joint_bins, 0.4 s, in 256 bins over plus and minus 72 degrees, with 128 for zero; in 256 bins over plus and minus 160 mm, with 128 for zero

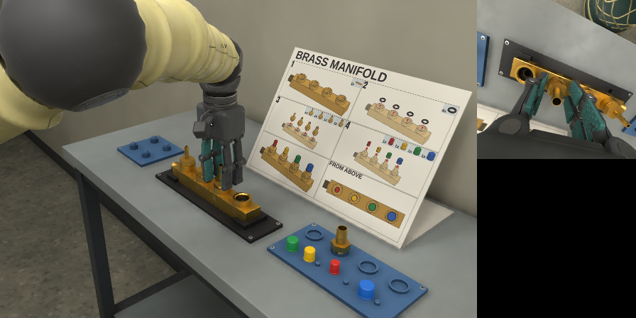R joints 144 52 33 112 -65 -70 -144, 674 -351 77, 2 0 -100, -7 100 0, 41. Torso joints 527. Camera 126 -1006 537, 60 66 -45, 74 -67 0

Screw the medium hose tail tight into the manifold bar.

128 128 128 128 128 128 130 45 128
